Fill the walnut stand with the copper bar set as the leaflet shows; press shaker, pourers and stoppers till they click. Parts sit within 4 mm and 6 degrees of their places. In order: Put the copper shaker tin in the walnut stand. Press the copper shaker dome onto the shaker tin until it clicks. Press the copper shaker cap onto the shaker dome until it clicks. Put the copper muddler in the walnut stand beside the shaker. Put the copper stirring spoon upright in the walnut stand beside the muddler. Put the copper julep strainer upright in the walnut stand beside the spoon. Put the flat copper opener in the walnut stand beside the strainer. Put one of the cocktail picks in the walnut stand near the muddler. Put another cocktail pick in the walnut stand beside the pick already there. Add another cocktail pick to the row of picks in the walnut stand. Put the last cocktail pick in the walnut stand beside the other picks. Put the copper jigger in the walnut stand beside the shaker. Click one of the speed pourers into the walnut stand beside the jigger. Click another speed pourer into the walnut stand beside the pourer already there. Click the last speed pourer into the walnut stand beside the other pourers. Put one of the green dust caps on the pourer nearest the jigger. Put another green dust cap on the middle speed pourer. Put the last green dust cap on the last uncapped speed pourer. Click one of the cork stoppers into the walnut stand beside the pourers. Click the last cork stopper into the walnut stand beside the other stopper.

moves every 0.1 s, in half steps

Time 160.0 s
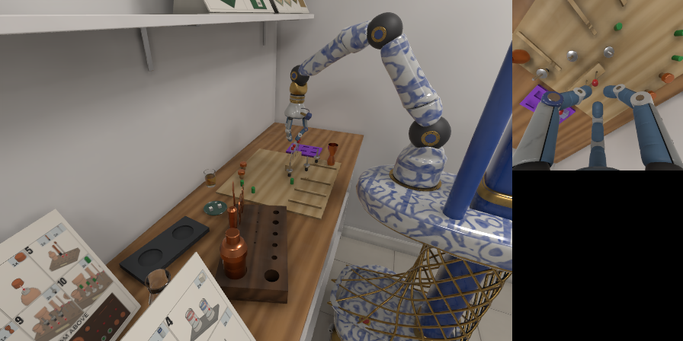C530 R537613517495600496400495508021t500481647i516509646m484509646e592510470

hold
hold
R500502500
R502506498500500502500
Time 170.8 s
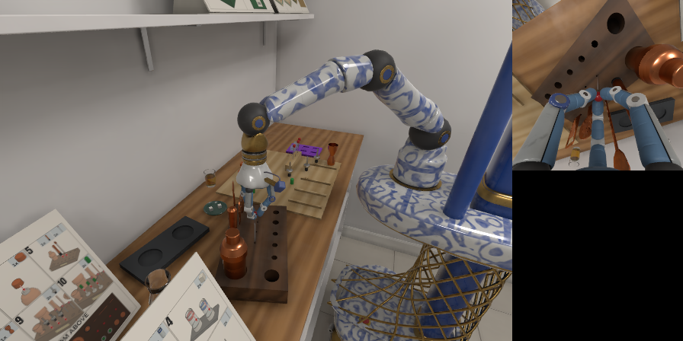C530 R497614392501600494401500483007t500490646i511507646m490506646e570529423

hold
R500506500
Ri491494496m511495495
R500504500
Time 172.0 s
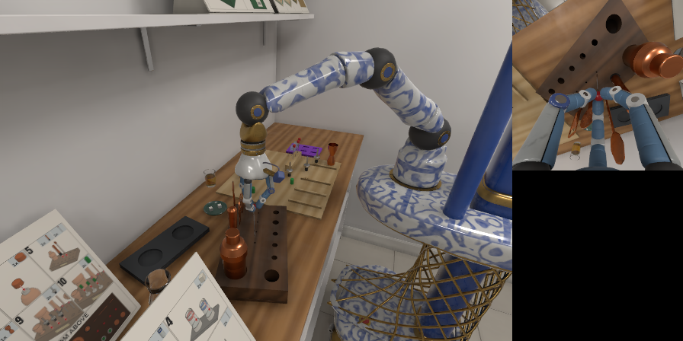C530 R496608393501600494401500483007t500490646i511507646m490507646e571528424

hold
hold
hold
R504504497504500501500
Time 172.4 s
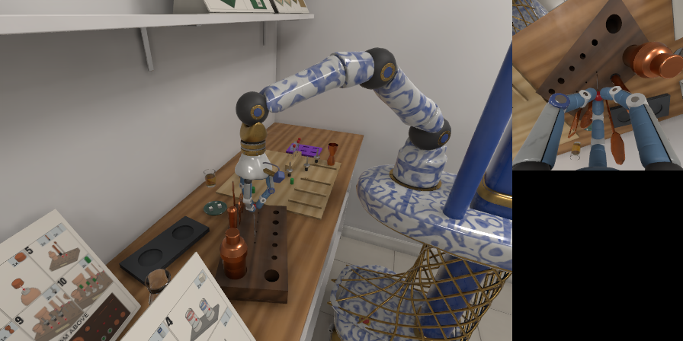C530 R496608393501600495401500483007t500490646i511507646m490507646e571528424

R505510495506500503500
R505514493507500505500
R503518495505500503500
R502520500
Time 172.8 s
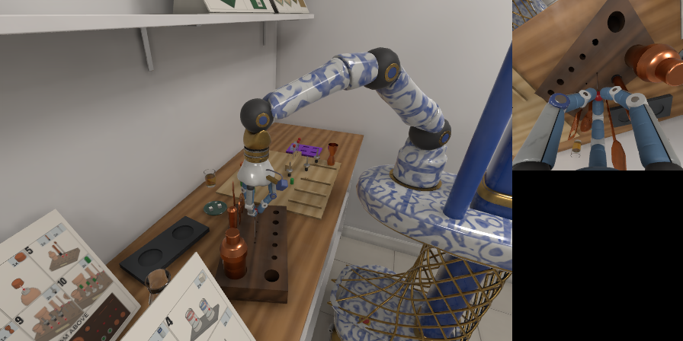C530 R497612392499600499402498483007t500490646i511507646m490507646e572528422

R500520500
R500516500
R500512500
hold
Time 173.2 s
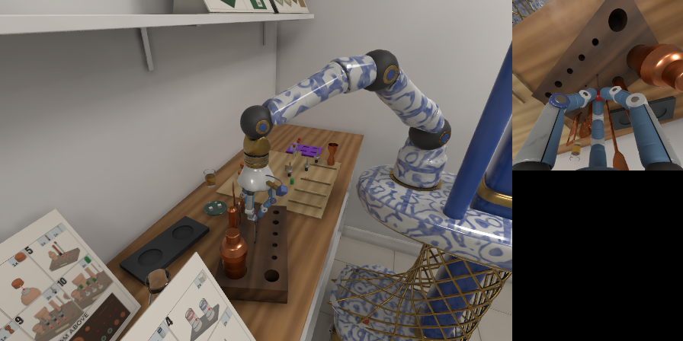C530 R497615392499600499402498483007t500490646i511507646m490507646e571529421

hold
hold
R500510500
R500520500
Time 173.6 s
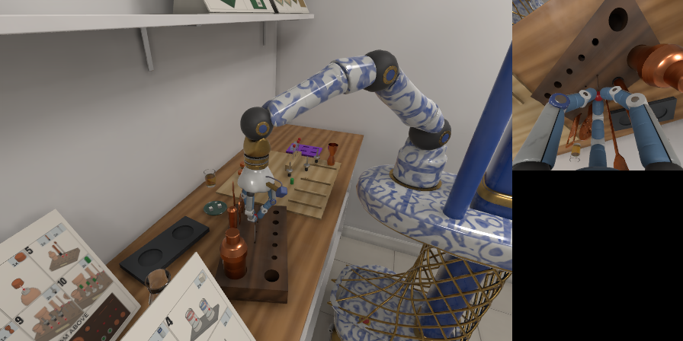C530 R497616392499600499402498483007t500490646i511507646m490507646e571529421

R500530500
R500534500
R500532500
R500524500
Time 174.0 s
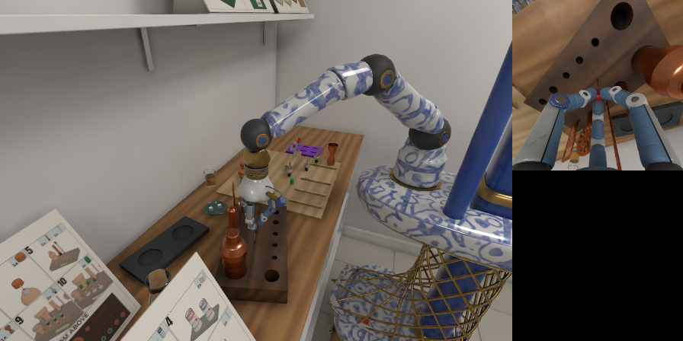C530 R497623392499600499402499483007t500490646i511507646m490507646e570532421

R502514502
hold
R500502500
hold
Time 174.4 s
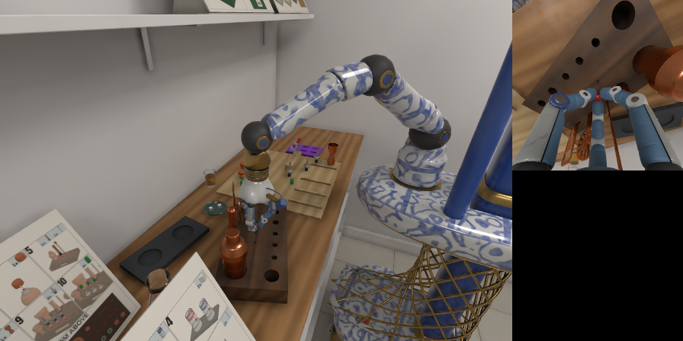C530 R497624392499600499402498483007t500490646i511507646m490507646e569532421

Rt500505497i493496496m508496495
Rt500502499i497499499m503499499
Rt500499500i501500500m499500500
Rt500499500i501501500m499501500
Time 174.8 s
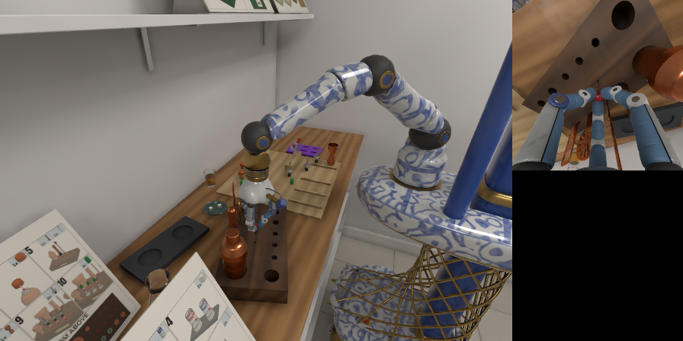C530 R497624392499600499402498483010t500488646i512507646m489507646e569532421

Rt500498500i501501500m498501500
Rt500498500i502501500m498501500
Rt500496500i503502500m497502500
Rt500496500m498501500
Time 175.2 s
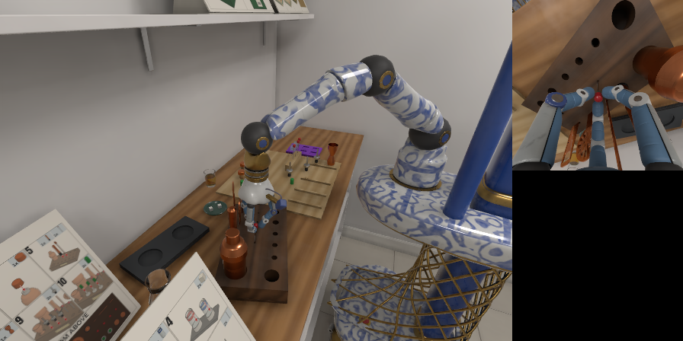C530 R497624392499600499402498483016t500485646i514509646m486509646e569532421

Ri501500500
Rt500498500m499500500
hold
hold
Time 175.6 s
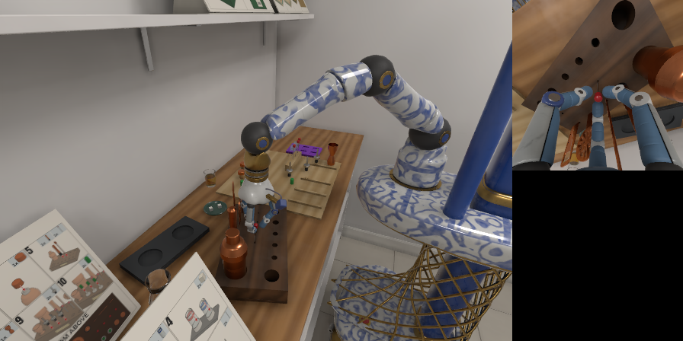C530 R497624392499600499402498483018t500483646i515509646m485509646e569532421

R500484502t500499500i501501500m498501500
R503464504
R506440517
R513426537e530458516
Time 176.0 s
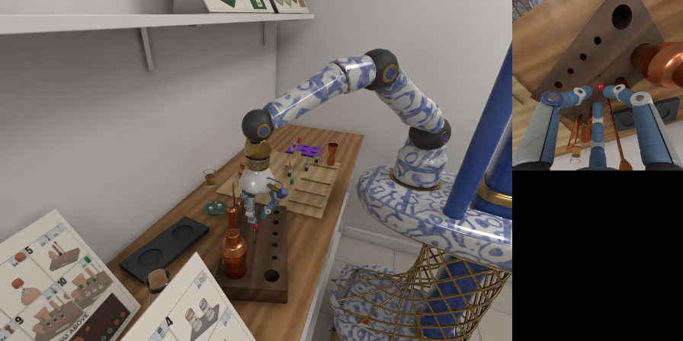C530 R498615394498600499402498483021t500482646i516510646m484510646e571529422

R521426564502500500500e538448527
R529436583
R534448598502500500500
R534458604
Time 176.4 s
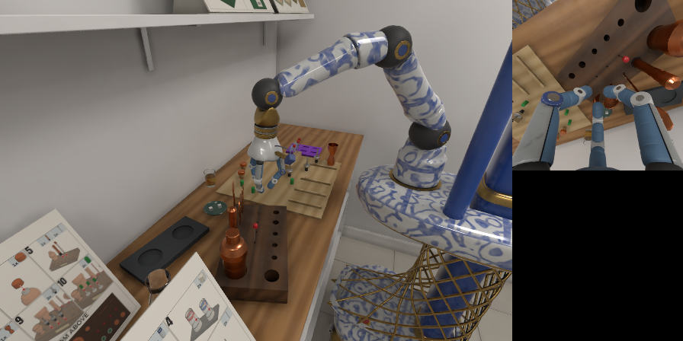C530 R504603412497600499402497483021t500482646i516510646m484510646e580517430

R537466606
R537472608502500498500
R537476610504500499500
R535480608
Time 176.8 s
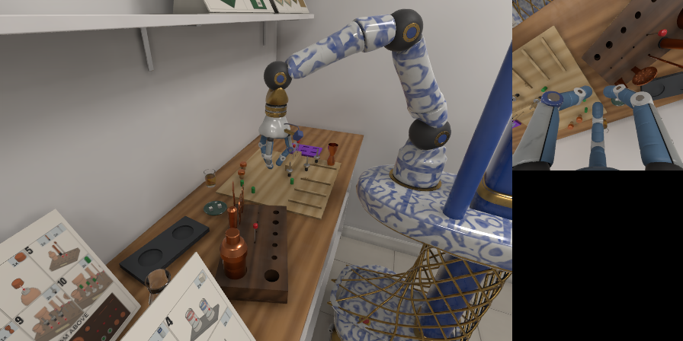C530 R511597435497600500402497482021t500482646i516510646m484510646e589508440

R535484608
R537486612
R537490612504500497500
R537492610
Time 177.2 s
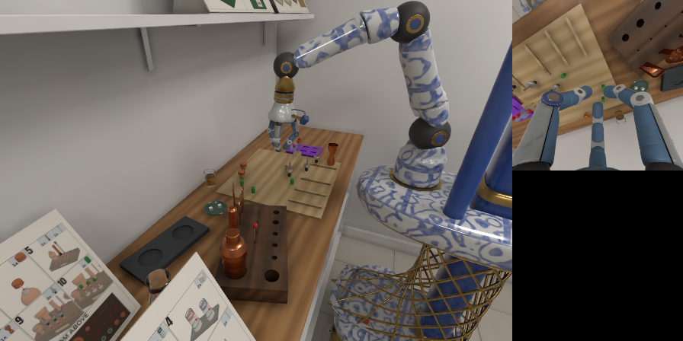C530 R519594458498600501402498482021t500482646i516510646m484510646e596504448

R537494610
R537496612502500500500
R537500610
R535504610504500501500
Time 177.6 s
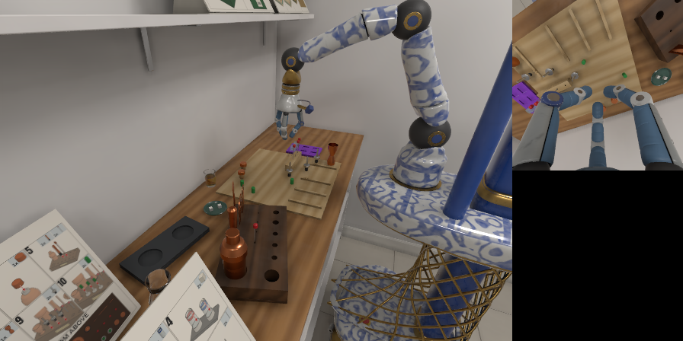C530 R527594481497600502402498482021t500482646i516510646m484510646e600503454

R537508610
R537510610
R537516610
R535524608504500499500e484512528
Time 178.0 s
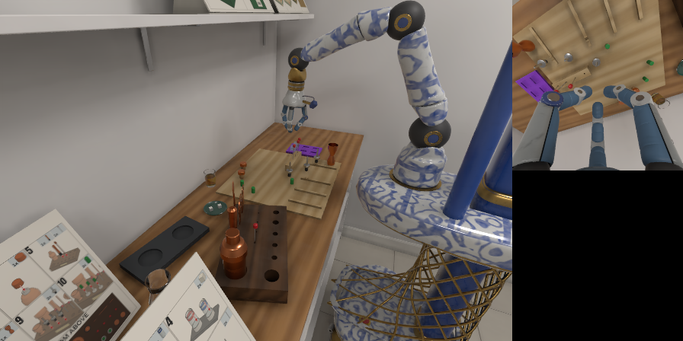C530 R534597505497600502402497482021t500482646i516510646m483510646e600503461

R534534604
R531544593
R524556573
R517560548
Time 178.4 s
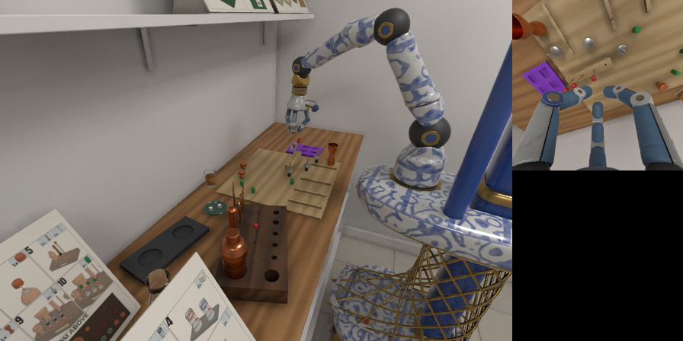C530 R540607522497600503402498482021t500482646i516510646m483510646e595507468

R507548523
R503532508
R500516500
hold
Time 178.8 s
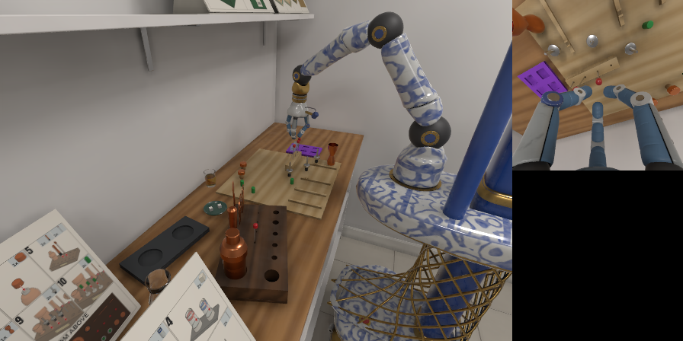C530 R541613524497600504402498482021t500482646i516510646m483510646e592510471

hold
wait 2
R499506496502502500500
R499516494506502499500
R499524494
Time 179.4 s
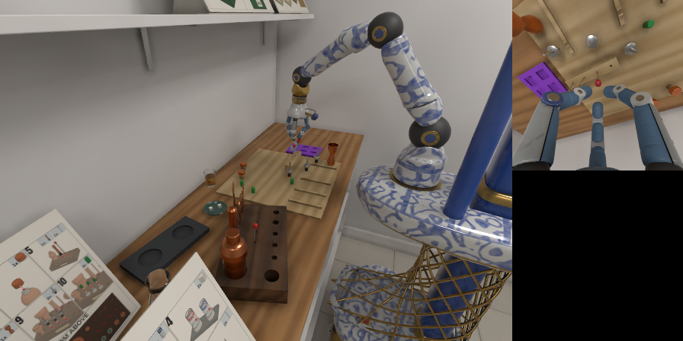C530 R540615523497600506402498483021t500482646i516510646m483510646e592510470

R500530498504500499500
R500532500
R498530500
R500526500
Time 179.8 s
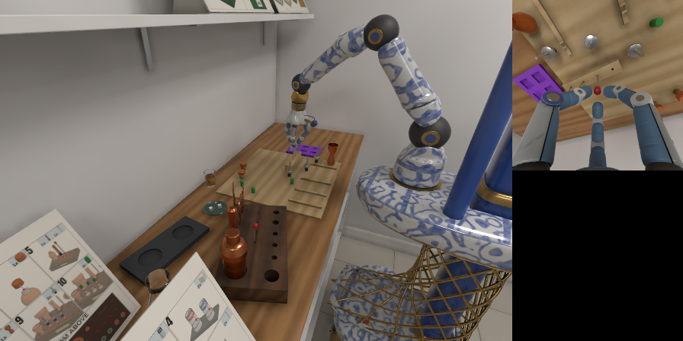C530 R540621523498600507402499483021t500482646i516510646m483510646e589512471

R500522500
hold
R500502500
hold
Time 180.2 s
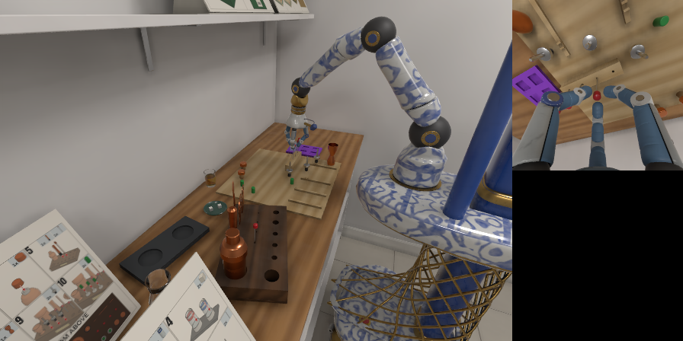C530 R540624523498600507402499483021t500482646i516510646m483510646e588513472

hold
Rt500502500i498499500m502499500
Rt500504500i496497500m504498500
Rt500504500
Rt500504500i496497500m504498500
Rt500504500i496498500m504497500
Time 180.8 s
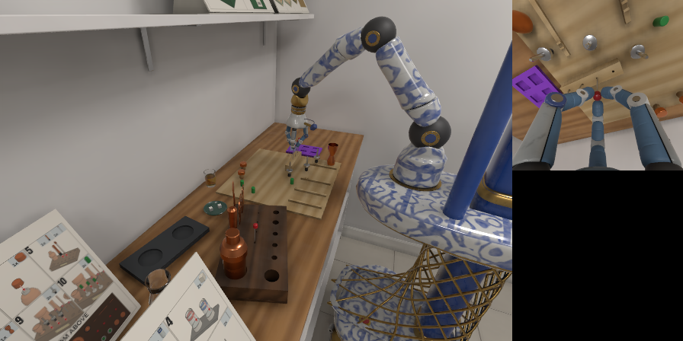C530 R540624523498600507402499483013t500486646i512507646m487508646e588513472

Rt500504500i496498500
Rt500501500i499500500m500499500
Rt500503498i496497497m504497497
Rt500506497i492495495m509495495
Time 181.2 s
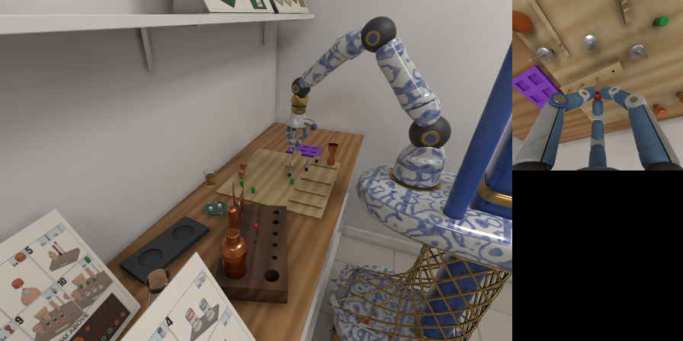C530 R540624523498600507402499483010t500488647i511506647m488507647e588512472

Rt500508495i489493493m511494493
Rt500508496i490494494
Rm510494494
hold
hold
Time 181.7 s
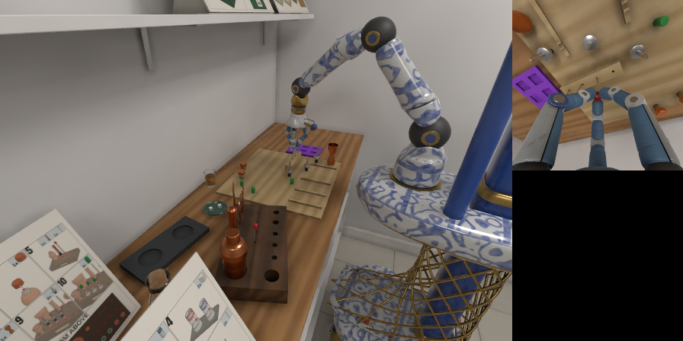C530 R540624523498600507402499483007t500488646i510505646m489506646e588513472

R502486498
R502470498
R501452496
R501438492500498500500
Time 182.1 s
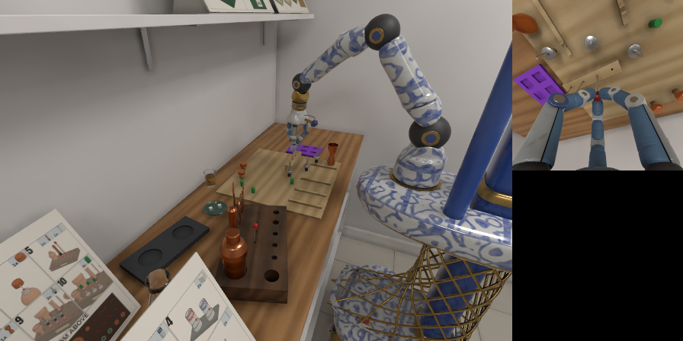C530 R541618523497600507402499483007t500488646i510505646m489506646e591510470

R493426479500492500500
R486420459500486498500
R478428438498476498500
R471440419498470498500
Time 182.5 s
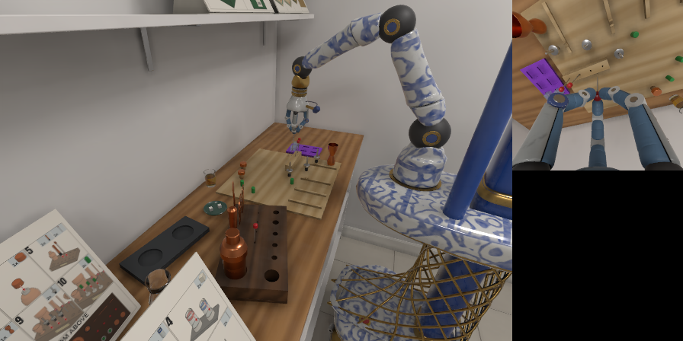C530 R538603515497600507404499473007t500488646i510505646m489506646e598505465

R465452408498466498500
R464462402498464498500
R464470402498462498500
R462474402498462498500
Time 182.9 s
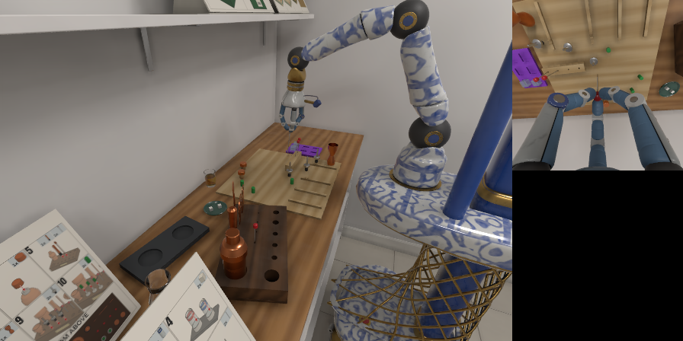C530 R531594495496600505414499449007t500488646i510505646m489506646e602502458

R462478402498462498500
R462482402498462498500
R464484402498464498500
R464488402498464498500
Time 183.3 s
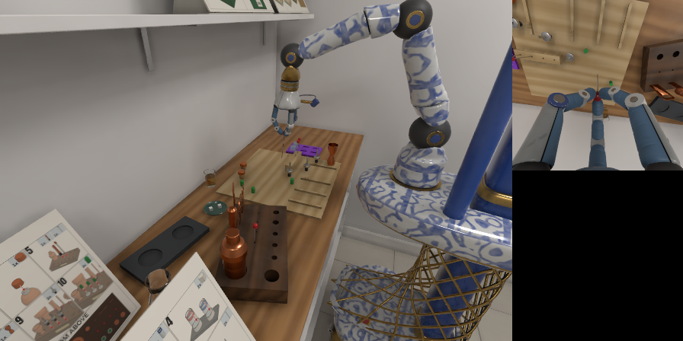C530 R523590474497600504431500428007t500488646i510505646m489506646e601502454

R464492402498462498500
R462494402498462498500e474510475
R462496402498464498500i490495494m509495495
R464498400498464498500
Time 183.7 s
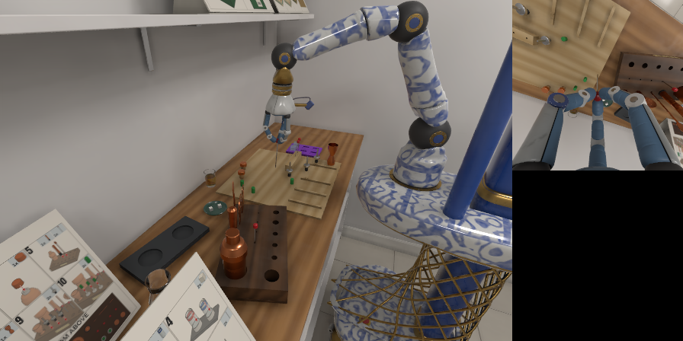C530 R516589456497600502450500413007t500488646i510505646m489506646e596504449

R464502402498462500500
R463504404498462500500
R462508402498464500500
R462512402500464498500
